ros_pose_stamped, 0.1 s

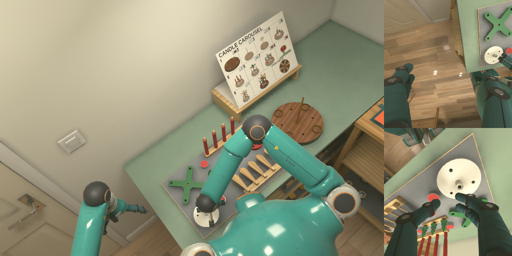R 267 114 96, 27 -9 -96, 25 97 -2, 28, tips 0 -23 145, 12 22 147, -12 22 146. L 270 418 313, 1 1 -100, 0 -100 -1, 126, tips 0 75 145, 12 -74 147, -12 -74 147. Base. Camera -161 193 1286, 56 -11 -82, -38 -92 -14
right_pose: {position: {x: 0.2666, y: 0.1144, z: 0.0958}, orientation: {x: 0.126, y: 0.982, z: -0.028, w: 0.142}}
right_gripper: {position: 0.0279}
right_thumb: {thumb_x: 0.0000, thumb_y: -0.0232, thumb_z: 0.1454}
right_index: {index_x: 0.0115, index_y: 0.0216, index_z: 0.1466}
right_middle: {middle_x: -0.0115, middle_y: 0.0220, middle_z: 0.1464}
left_pose: {position: {x: 0.2698, y: 0.4183, z: 0.3135}, orientation: {x: -1.000, y: 0.000, z: -0.003, w: 0.004}}
left_gripper: {position: 0.1261}
left_thumb: {thumb_x: 0.0000, thumb_y: 0.0751, thumb_z: 0.1454}
left_index: {index_x: 0.0115, index_y: -0.0740, index_z: 0.1466}
left_middle: {middle_x: -0.0115, middle_y: -0.0740, middle_z: 0.1466}
base: {forward: 0.0000, left: 0.0000, turn_left: 0.000}

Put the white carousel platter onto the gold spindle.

right_pose: {position: {x: 0.2564, y: 0.1398, z: 0.0888}, orientation: {x: 0.123, y: 0.981, z: -0.024, w: 0.145}}
right_gripper: {position: 0.0282}
right_thumb: {thumb_x: 0.0000, thumb_y: -0.0233, thumb_z: 0.1451}
right_index: {index_x: 0.0115, index_y: 0.0217, index_z: 0.1465}
right_middle: {middle_x: -0.0115, middle_y: 0.0219, middle_z: 0.1464}
left_pose: {position: {x: 0.2698, y: 0.4181, z: 0.3136}, orientation: {x: -1.000, y: 0.000, z: -0.003, w: 0.004}}
base: {forward: 0.0001, left: 0.0001, turn_left: 0.000}
